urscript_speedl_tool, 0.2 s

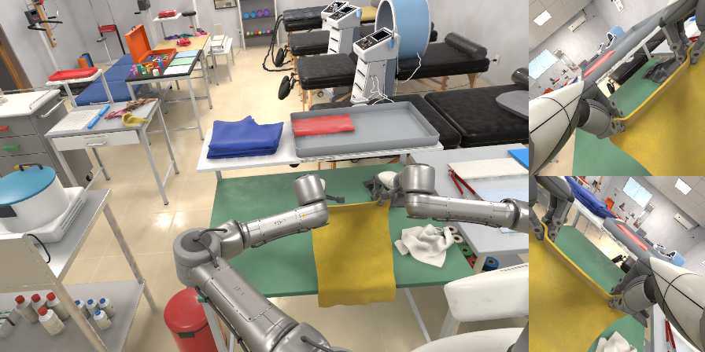R 304 745 873, -4 98 18, -23 -19 96, 0, tips 17 43 135, 25 54 136, 2 52 136, -11 49 131. L 108 745 870, 4 98 19, -20 19 -96, 0, tips 17 -43 135, 27 -54 136, 5 -54 136, -11 -51 132. Base. Camera 1028, -6 57 82, 99 10 0

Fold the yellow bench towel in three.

speedl(in_tool([-0.022, 0.091, 0.117, -0.15, -0.03, 0.07]), a=5) # right
rq_move(255) # right
set_thumb([0.000, 0.000, 0.000]) # right
set_index([0.000, 0.000, 0.000]) # right
set_middle([0.000, 0.000, 0.000]) # right
set_ring([0.000, 0.000, 0.000]) # right
speedl(in_tool([-0.030, -0.085, 0.117, 0.15, -0.01, -0.07]), a=5) # left
rq_move(255) # left
set_thumb([0.000, 0.000, 0.000]) # left
set_index([0.000, 0.000, 0.000]) # left
set_middle([0.000, 0.000, 0.000]) # left
set_ring([0.000, 0.000, 0.000]) # left
set_base([0.000, 0.000, 0.00])
